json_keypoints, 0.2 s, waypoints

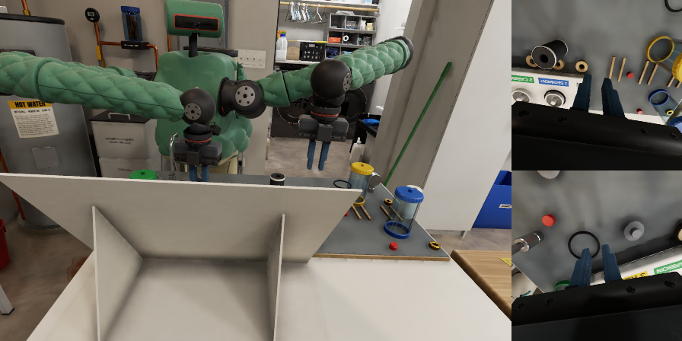R 545 244 959, 0 0 -100, -8 100 0, 18. L 482 537 1042, 0 0 -100, -15 99 0, 18. Base. Camera 1135 522 1314, -88 -19 -43, -24 97 6
{"right": {"points": [544.6, 243.3, 1078.7, 546.2, 224.7, 958.7, 543.1, 262.4, 958.7]}, "left": {"points": [481.7, 537.1, 1161.8, 479.3, 555.2, 1041.7, 485.0, 518.1, 1041.9]}, "base": [0.0, 0.0, 0.000]}

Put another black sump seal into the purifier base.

{"right": {"points": [544.5, 245.2, 1077.9, 546.2, 226.4, 957.9, 543.1, 264.1, 957.9]}, "left": {"points": [450.0, 559.6, 1167.9, 447.3, 578.6, 1048.0, 453.6, 541.6, 1047.8]}, "base": [0.0, 0.1, 0.000]}
